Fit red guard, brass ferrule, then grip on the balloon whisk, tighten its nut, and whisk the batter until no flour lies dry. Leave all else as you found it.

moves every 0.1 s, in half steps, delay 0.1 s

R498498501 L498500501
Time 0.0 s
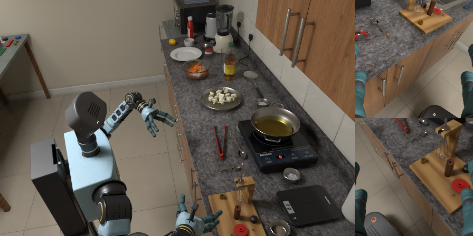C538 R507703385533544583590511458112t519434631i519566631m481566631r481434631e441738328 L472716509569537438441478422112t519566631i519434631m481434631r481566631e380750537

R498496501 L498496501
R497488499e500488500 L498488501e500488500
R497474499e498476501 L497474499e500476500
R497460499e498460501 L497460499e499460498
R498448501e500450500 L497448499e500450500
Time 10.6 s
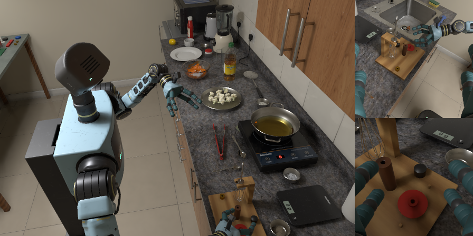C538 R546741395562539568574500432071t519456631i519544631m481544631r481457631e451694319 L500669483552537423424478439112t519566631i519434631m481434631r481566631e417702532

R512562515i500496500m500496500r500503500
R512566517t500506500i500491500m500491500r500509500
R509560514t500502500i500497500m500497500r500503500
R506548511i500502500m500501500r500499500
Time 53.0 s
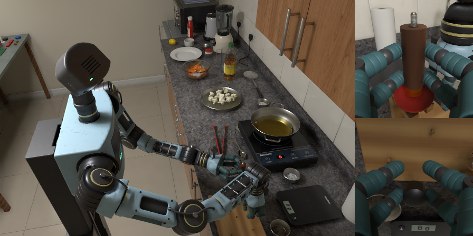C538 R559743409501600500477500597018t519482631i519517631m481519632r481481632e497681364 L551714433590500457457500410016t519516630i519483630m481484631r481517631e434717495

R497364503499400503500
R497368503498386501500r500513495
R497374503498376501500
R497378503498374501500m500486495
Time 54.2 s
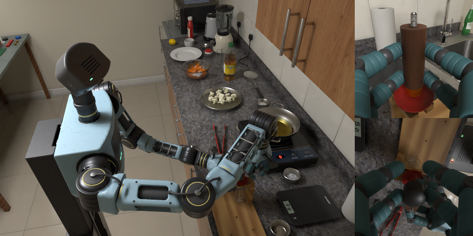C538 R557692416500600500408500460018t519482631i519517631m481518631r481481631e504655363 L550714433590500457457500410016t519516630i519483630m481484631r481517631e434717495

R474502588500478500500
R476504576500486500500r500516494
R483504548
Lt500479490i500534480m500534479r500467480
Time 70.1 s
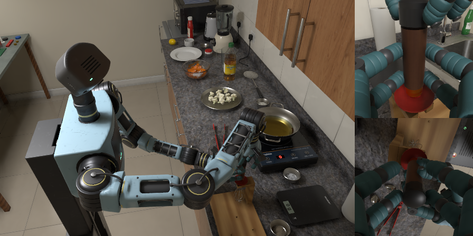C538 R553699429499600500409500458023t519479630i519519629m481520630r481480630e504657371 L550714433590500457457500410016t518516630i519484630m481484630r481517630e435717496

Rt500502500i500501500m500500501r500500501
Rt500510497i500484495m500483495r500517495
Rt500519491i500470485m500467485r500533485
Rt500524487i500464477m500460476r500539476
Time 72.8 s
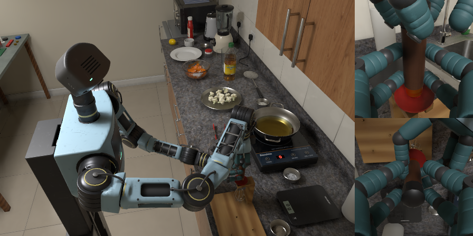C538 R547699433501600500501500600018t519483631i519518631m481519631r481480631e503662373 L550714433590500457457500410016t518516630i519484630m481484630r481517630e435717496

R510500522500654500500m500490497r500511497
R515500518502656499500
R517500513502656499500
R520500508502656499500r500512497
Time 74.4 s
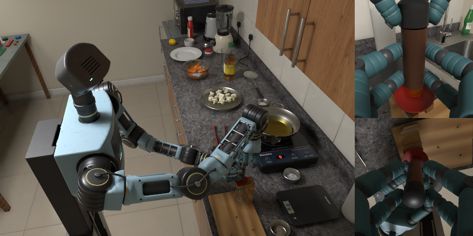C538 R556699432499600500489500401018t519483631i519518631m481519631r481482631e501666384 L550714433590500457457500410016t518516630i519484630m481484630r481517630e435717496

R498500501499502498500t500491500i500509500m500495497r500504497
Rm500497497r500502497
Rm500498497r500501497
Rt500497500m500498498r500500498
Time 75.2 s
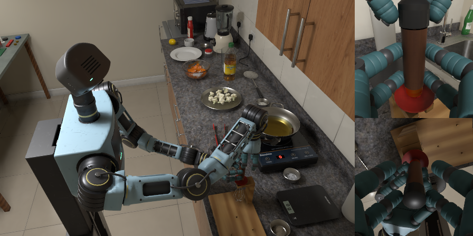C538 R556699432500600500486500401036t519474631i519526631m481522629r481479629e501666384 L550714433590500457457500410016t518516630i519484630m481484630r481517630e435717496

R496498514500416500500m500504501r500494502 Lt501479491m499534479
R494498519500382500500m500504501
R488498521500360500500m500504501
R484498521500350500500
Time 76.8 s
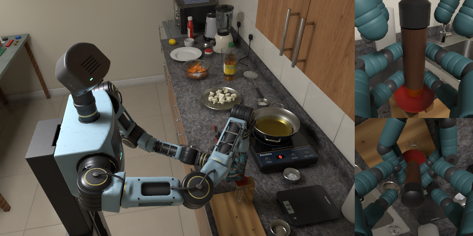C538 R547699434501600500518500598040t519472631i519528631m481529631r481472631e503663374 L550714433590500457457500410016t519516630i519484630m481484630r481517630e435717496

R504498475498346501500
R509498478498346501500 Lt500480491i499532481
R513498483500344500500
R516498486500344500500
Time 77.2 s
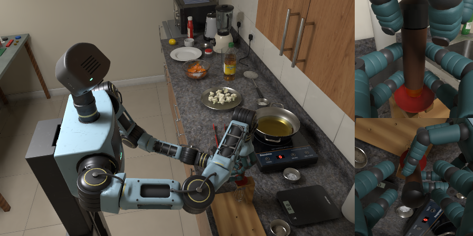C538 R548699430501600500436500577040t519472631i519528631m481529631r481472631e503661370 L550714433590500457457500410016t519516630i519484630m481484630r481517630e435717496

R519500489500344500500
R521500493499344498500
R521498499499354498500t500503499i500495499m500495499r500505499
R518498502499370498500t500511497i500483495m500482495r500517495e503476516
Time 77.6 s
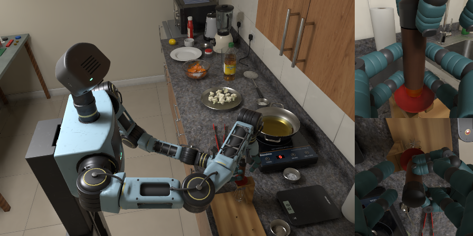C538 R551699428500600501400500499040t519472631i519528631m481528631r481472631e504659370 L550714433590500457457500410017t519516630i519484630m481484630r481517630e435717496

R512498504500402500500t500510500i500490500m500494500r500505500e502482516
R508498504500442500500t500503501i500497501m500497501r500503501
Rt500501501i500500502m500503501r500496501
Rt500503499i500494498m500492498r500507498
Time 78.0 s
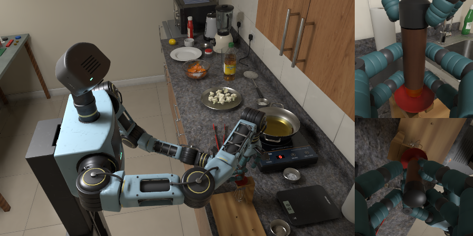C538 R554699429499600501414500449021t519480631i519518630m481521631r481479631e504656372 L550714433590500457457500410017t519516630i519484630m481484630r481517630e435717496

R497500499t500514494i500478490m500476490r500523490
Rt500523489i500466480m500463480r500536481
Rt500519490m500463479r500536480
Rt500509496i500486492m500468483r500530484
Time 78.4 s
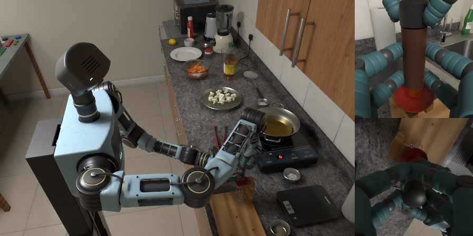C538 R554699429499600501415500448000t519492626i519502624m481519630r481482630e504656372 L550714433590500457457500410017t519516630i519484630m481484630r481517630e435716496

Rt500502499i500496498m500477490r500521491
Rt500496502i500505502m500486495r500512496
Rt500490504i500514505m500496499r500502500
Rt500489503i500515505m500499499r500501500
Rt500497501i500505502m500491497r500508498
Rt500508497i500490496m500481493r500517493
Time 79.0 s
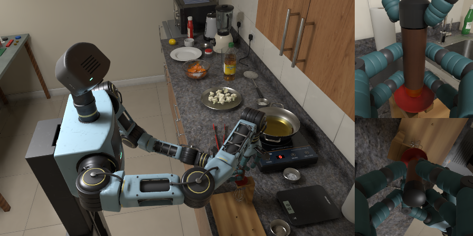C538 R554699429499600501415500448013t519483630i519512628m481520631r481480630e504656372 L550714433590500457457500410017t519516630i519484630m481484630r481517630e435716496

Rt500518492i500476487m500469485r500529485
Rt500521489i500471480m500462477r500537477
R497498499500504500500t500510495i500484490m500468482r500531483
R493498498500532500500t500503499i500494497m500476488r500523489
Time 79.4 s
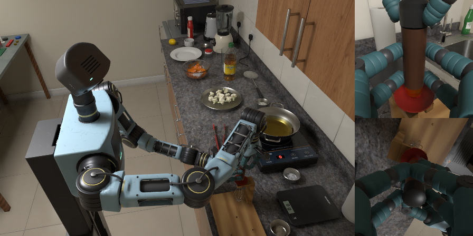C538 R554699429499600501415500448000t519492626i519502623m481518630r481482630e504656372 L550714433590500457457500410017t519517630i519484630m481484630r481517630e435716496

R488498496499564498500t500497502i500504502m500485494r500514495
R482498496499604498500t500490504i500512505m500495498r500504499
R477498495500630500500t500489504i500516506m500499500r500501500
R475500500500646500500t500494502i500509504m500495499r500504499
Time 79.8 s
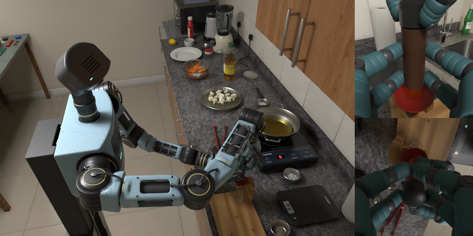C538 R553699429500600500403500475002t519488628i519506625m481519630r481481630e504658370 L550714433590500456456500410017t519516630i519484630m481484630r481517630e435716496

R474500505501652502500t500505498i500494498m500485495r500515495e499512496
R476500511500656500500t500516493i500478489m500473487r500527488 L499500503
R478500516500656500500t500520490i500471482m500466480r500535480
R481500519500656500500t500512494i500482489m500468483r500532483
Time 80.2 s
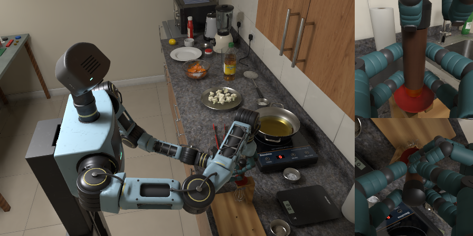C538 R549699429501600500416500555002t519489627i519506626m481518630r481481630e504660369 L550714433590500456456500410016t519517630i519484630m481484630r481517630e435716496

R486500522501656502500t500504498i500493496m500475488r500525488 Lt500479491i500533481r500465478
R492498524503656501500t500498501i500502501m500484493r500516493
R497500527502656499500t500492504i500511505m500493498r500507498e498506530
R500500525500656500500t500489504i500516506m500499500r500501500e500500536
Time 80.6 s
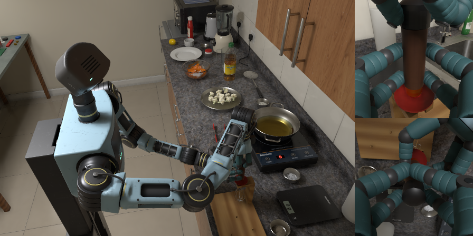C538 R547699432500600500489500599000t519490626i519503624m481518630r481482630e503663372 L550714433590500456456500410016t519517630i519484630m481484630r481517630e434716496

R507500525500656500500t500493503i500510504m500496499r500504499
R512500521502654499500t500504498i500495498m500486495r500514495
R517500517502654499500t500514494i500480490m500475489r500525489
R519500512502656499500t500519490i500473484m500468482r500533482
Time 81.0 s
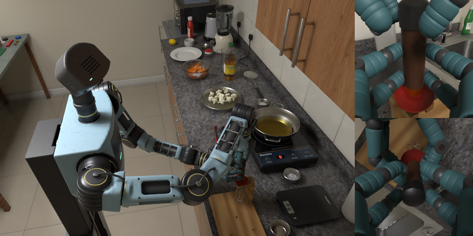C538 R548699436500600499570501572014t519483630i519513628m481518630r481480630e503663378 L550714433590500457457500410016t519516630i519484630m481484630r481517630e434717496

R520500508500656500500t500512495i500482490m500470484r500531484
R520500503500656500500t500504498i500493496m500476488r500525488
R521498499499656498500t500498501i500502501m500485494r500516494
R519498493501656497500t500492503i500511505m500495498r500506498e498498513
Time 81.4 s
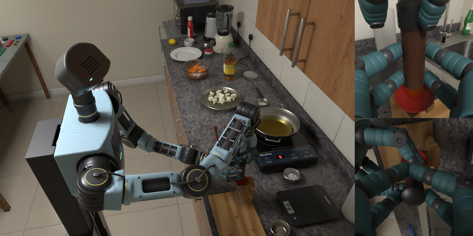C538 R552700437499600499600501492000t519491626i519502624m481517630r481481630e502663383 L550714433590500457457500410016t519516630i519484630m481484630r481517630e434717496

R517498488501656497500t500489504i500516506m500501500r500501500e500498506
R513500483501654497500t500494503i500510504m500496499r500505499
R510500480500652500500t500505498i500494497m500485494r500516494
R505500479500638500500t500516493i500478488m500472487r500528487 Lt500480491i500532481m500533480r500466478
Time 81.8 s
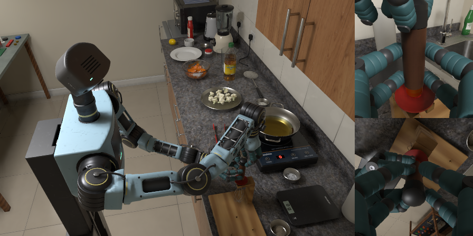C538 R555699436499600500557500418016t519481630i519514629m481519630r481480630e502663384 L551714433590500457457500410016t519516630i519483630m481484630r481517630e435717496

R502500482500618500500t500520490i500471482m500465480r500535480
R500498489499578498500t500512494i500482489m500468482r500532482
R500498494t500504498i500494497m500476488r500525488
Rt500498501i500503502m500485494r500516494
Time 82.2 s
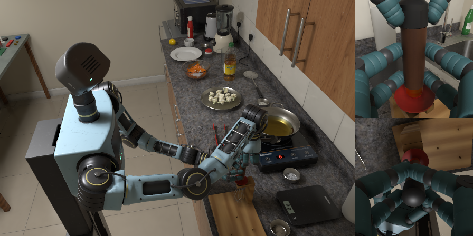C538 R556700433499600500489500401000t519491626i519502623m481517630r481482630e501666383 L551714433590500457457500410017t519516630i519483630m481484630r481517630e435716496

R499498498500504500500t500494502i500508503m500490496r500511496
Rt500492503i500511504m500494498r500506498
Rt500488504i500517506m500502501r500498500
Rt500487503i500519505m500507501r500493501 Li500533480m500534479r500465478
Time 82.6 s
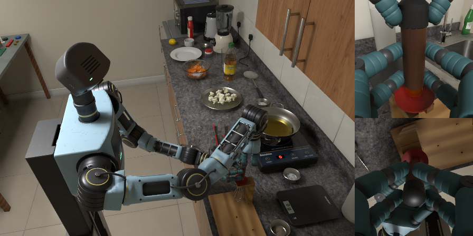C538 R556700432499600500485500401006t519486628i519508626m481518630r481481630e501666383 L551714433590500457457500410017t519516630i519483630m481484630r481517630e435716496

Rt500490502i500515503m500508501r500492501
R498500501m500508501r500493501
Rt500498500m500504500r500497500
Rm500501500
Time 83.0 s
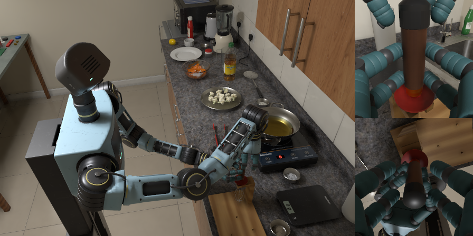C538 R556699432499600500485500401036t519473631i519526631m481526631r481474631e501666383 L550714433590500457457500410016t519516630i519484630m481484630r481517630e435716496

R498498501500494500500m500501500r500499500
R498498505500468500500
R498498511500436500500
R495500517500398500500
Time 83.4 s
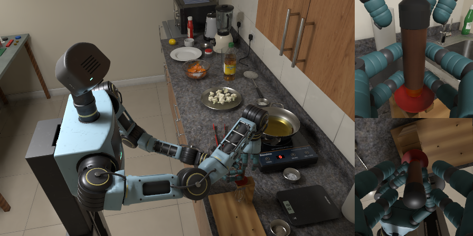C538 R556700432499600500490500401038t519472631i519527631m481528631r481473631e501666384 L550714433590500457457500410016t519516630i519484630m481484630r481517630e435716496

R493500522500370500500e500480506
R486500522500354500500e501484502
R483498519500348500500e501486497
R479498514502346499500e504494492
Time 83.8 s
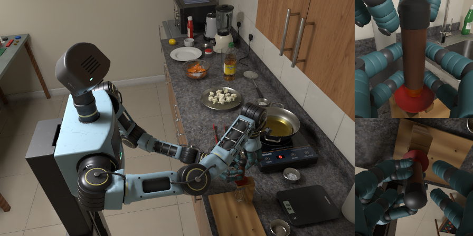C538 R555700436499600499552500415038t519472631i519527631m481528631r481472631e502663385 L550714433590500457457500410016t519516630i519484630m481484630r481517630e435717496

R476498511500344500500e502498489
R474498505500344500500e502502482
R473500501500344500500e505498479
R473500495501344502500
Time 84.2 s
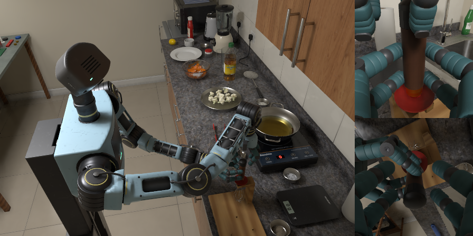C538 R552700438500600499599499485038t519472631i519527631m481528631r481472631e502663383 L550714433590500457457500410016t519516630i519484630m481484630r481517630e435717496

R475500490501346502500
R478498485499346503500
R481498481500346500500
R486498479500344500500
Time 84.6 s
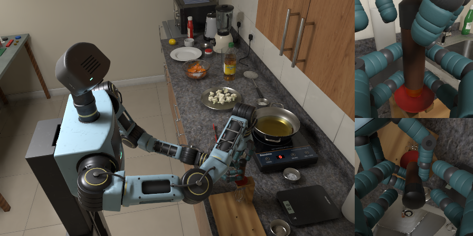C538 R548700436500600500574500567038t519472631i519527631m481528631r481472631e503663378 L550714433590500457457500410016t519516630i519484630m481484630r481517630e435716496

R490500478500344500500
R496500476498344501500
R500500477498344501500
R507498476498344501500
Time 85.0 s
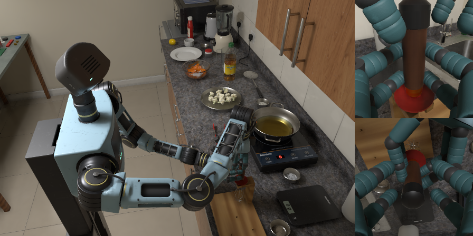C538 R547700433501600500496500600038t519472631i519527631m481528631r481472631e503663372 L550714433590500457457500410016t519516630i519484630m481484630r481517630e435716496

R512498479500346500500e503482484
R515500482500346500500e505476490
R519498487500346500500
R520500491500344500500
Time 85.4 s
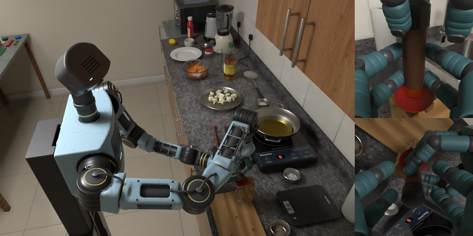C538 R549700429500600501420500561038t519472631i519527631m481528631r481472631e504660369 L550714433590500457457500410016t519516630i519484630m481484630r481517630e435717496

R523498498499346498500m500499500r500501500
R520498502499360498500t500506499i500491499m500490498r500510498
R516498503499384498500t500504500i500496500m500495500r500505500
R508498504500422500500t500504500i500496500m500495500r500505500
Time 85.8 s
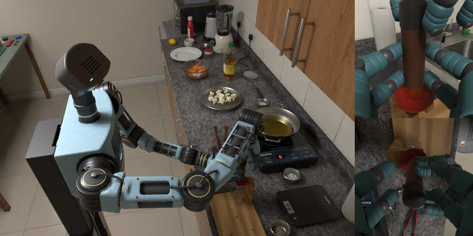C538 R552700429500600501402500479036t519474631i519526631m481526631r481475631e504658370 L550714433590500457457500410016t519516630i519484630m481484630r481517630e435717496

Rt500504501i500497501m500497501r500504501
Rt500504500m500496500r500504500
Rt500505500i500496500m500496500r500501500
Rt500505498i500491497m500491497r500510497
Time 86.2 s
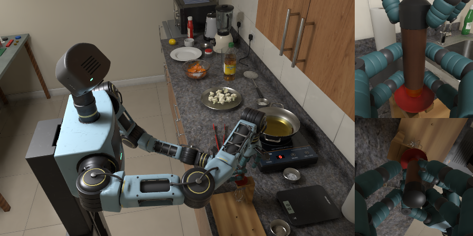C538 R554699429499600500415500448025t519479631i519521631m481521631r481480631e504657372 L550714433590500457457500410016t519516630i519484630m481484630r481517630e435717496

Rt500512495i500480492m500478491r500523491
Rt500517492i500473486m500470485r500531484
Rt500512495i500482491m500473487r500528487
Rt500491504i500514506m500499500r500501500
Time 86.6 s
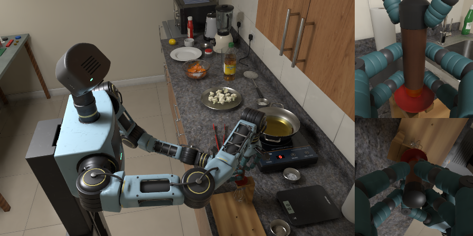C538 R554700429499600500415500448000t519491627i519504625m481518631r481482631e504657372 L550714433590500457457500410016t519516630i519484630m481484630r481517630e435717496

Rt500491505m500499501
Rt500492504
Rm500497500r500503500
Rr500504500
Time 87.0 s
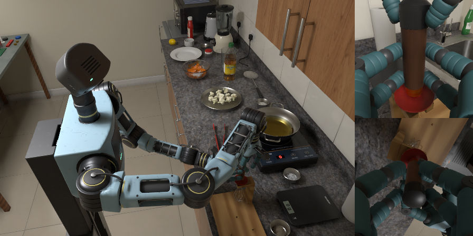C538 R554699429499600500415500448015t519484631i519515630m481520632r481480631e504657372 L550714433590500457457500410016t519516630i519484630m481484630r481517630e435717496

R498500501m500496499
R496500499500516500500m500495499r500505499
R490500497499544498500
R486500496499580498500r500505498
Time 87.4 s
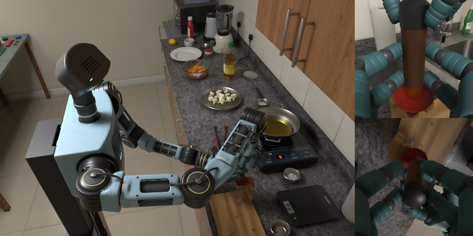C538 R554699429499600501413500452018t519483631i519517631m481520632r481480632e504657372 L550714433590500457457500410016t519516630i519484630m481484630r481517630e435717496

R480500497500612500500m500495498r500506498
R477500500500634500500m500494498e499510490
R475500502500644500500r500506498e500508494
R475500507500646500500
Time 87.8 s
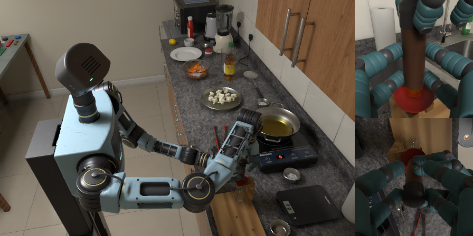C538 R551699428500600500401500511019t519483631i519517631m481519632r481481632e504659370 L550714433590500457457500410016t519516630i519484630m481484630r481517630e435717496

R477500512501648502500m500494498r500507498
R481500517501648502500m500493498
R484500521500648500500r500508498
R489500523500648500500
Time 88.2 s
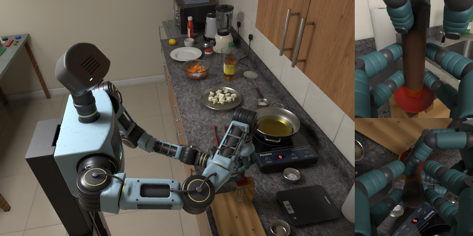C538 R548700430500600500442500581019t519483631i519517631m481519631r481481632e504661369 L550714433590500457457500410016t519516630i519484630m481484630r481517630e435717496

R493500524500648500500m500493498
R498500524502648499500r500509497e499504528
R502500523500648500500m500492498
R507500521502648499500
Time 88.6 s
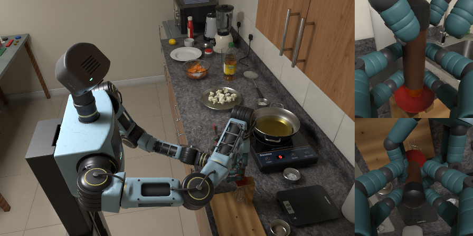C538 R547700434500600499521500598019t519483631i519518631m481519631r481481631e503663374 L550714433590500457457500410016t519516630i519484630m481484630r481517630e435717496

R511500519502648499500r500509497
R516500516500648500500r500510497
R517500513500648500500m500491497
R520500508500648500500
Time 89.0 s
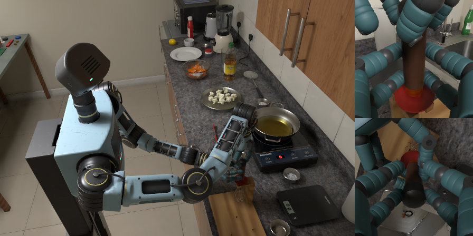C538 R549700437500600499587501550019t519483631i519518631m481519632r481481631e503663379 L550714433590500457457500410016t519516630i519484630m481484630r481517630e435717496

R520500503499648498500
R520498497499648498500r500511497e496494518
R519498493499648498500m500491497e496494514
R519498487501648497500e500496506
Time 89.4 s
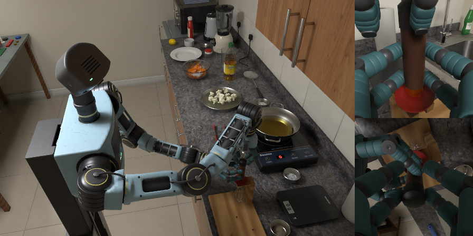C538 R553700437499600499595501469019t519483631i519518631m481519631r481481631e502663384 L550714433590500457457500410016t519516630i519483630m481484630r481517630e435717496

R516500484501648497500m500490497r500511496 Lt499479491i501533481m501534479r501465478
R510500481499640498500
R507500483500624500500r500511496
R504500486500592500500m500489497r500511496
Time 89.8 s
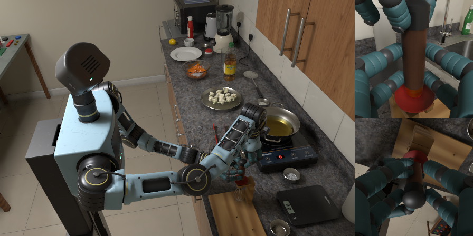C538 R556700435499600500542500409019t519483631i519518631m481519631r481482631e502663384 L550714433590500456456500410016t518516630i519484630m481484630r481517630e435716496

R499500492500556500500
Rm500488496 Lt500480491i501533481m501534479r501466478
R497500499r500511496 Li501533481m501534479r501466478
Rt500491500i500509500m500498497r500502497 Li501532481m501534479r501466478
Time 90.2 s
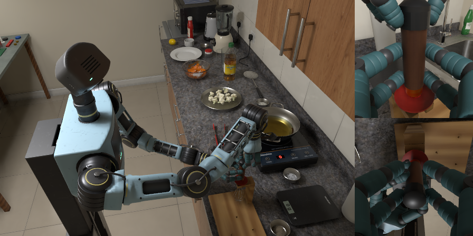C538 R556700433499600500512500401019t519483631i519518631m481519632r481482631e501665384 L550714433590500456456500410016t518516630i519484630m481484630r481517630e435716496

Rm500499497r500500497 Li501533481m501534479r501465478
Rm500500497r500499498
Rm500501498r500498499
Rm500501499r500497500
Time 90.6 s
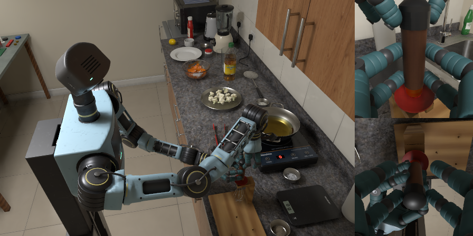C538 R556700434499600500511500401036t519474631i519526631m481521629r481479629e501665384 L550714433590500456456500410016t518516630i519484630m481484630r481517630e435716496

Rm500502500r500495501
Rm500503502r500495502
Rm500504502
Rr500497501
Rm500502501
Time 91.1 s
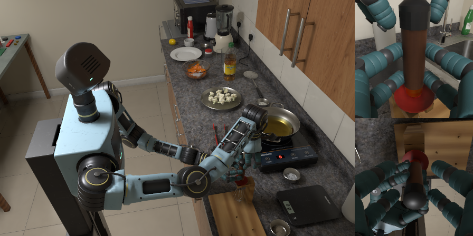C538 R556700434499600500511500401036t519474631i519526631m481525631r481474631e501665384 L550714433590500456456500410016t518516630i519484630m481484630r481517630e435716496

Rr500499500
hold
R496498501500496500500t500498500i500502500m500502500r500498500
R495498504500472500500
R494498508500442500500
R492498513500408500500
R489498517500386500500
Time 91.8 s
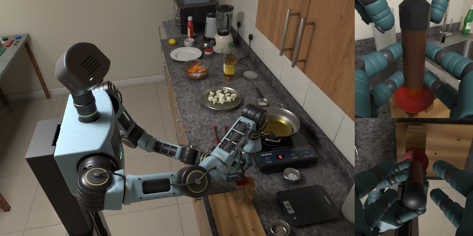C538 R556700434499600500524500403040t519472631i519528631m481528631r481472631e501664384 L550714433590500457457500410016t518516630i519484630m481484630r481517630e435716496

R484498516500372500500
R482500515500366500500e502490493
R479500512500364500500
R479500507500366500500t500501500
